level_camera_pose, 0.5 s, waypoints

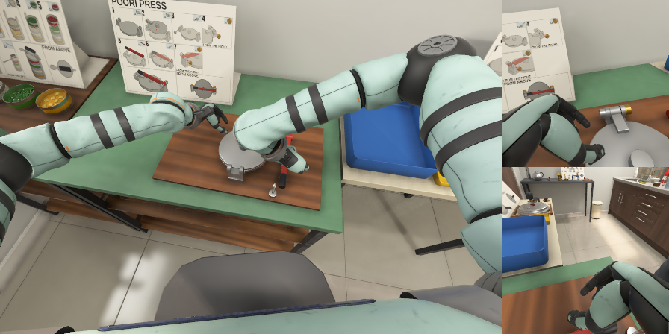R 132 486 307, 30 78 55, 63 27 -73, 16, tips 13 20 104, 13 59 105, 5 37 62. L -73 494 430, 59 81 -5, 5 -9 -99, 18, tips 13 -18 104, 13 -61 105, 5 -37 62. Base. Head -5 54. Camera 581, 1 87 50, 100 -1 0
R533621327530578555563527427016t500500500i500500500m500500500 L482624358559581495505491401018t500500500i500500500m500500500 B500500500 E500500

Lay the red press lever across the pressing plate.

R528626331513585551594505468015 Li500501500 E500499
